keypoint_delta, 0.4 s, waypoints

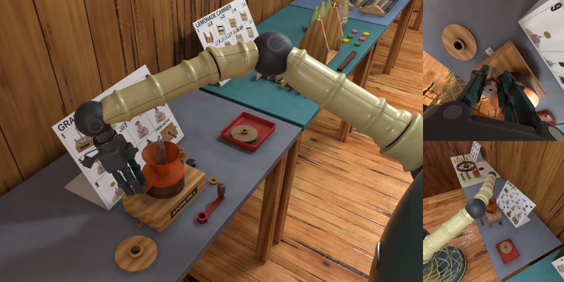R -212 759 740, 31 95 -1, 1 1 100, 29. Base. Camera 903, 0 63 77, 100 0 0

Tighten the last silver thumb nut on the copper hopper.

R515500459519501560443501544 B500500499
